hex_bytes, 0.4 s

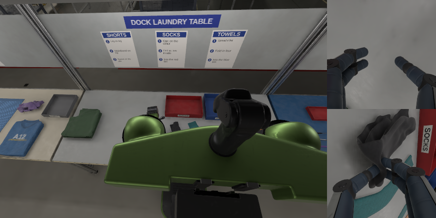R 74 1178 460, 15 76 63, 16 -65 74, 1, tips 0 -11 145, 12 7 147, -12 7 147. L -135 1155 622, -14 91 38, 33 41 -85, 46, tips 0 32 145, 12 -31 146, -12 -31 147. Base. Camera 1248, -4 83 55, 100 5 0

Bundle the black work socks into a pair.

7AE6487FE7D87FE7F6FFF800800800800800800800800800800800800800800800A32800800800800800800800800800800800800
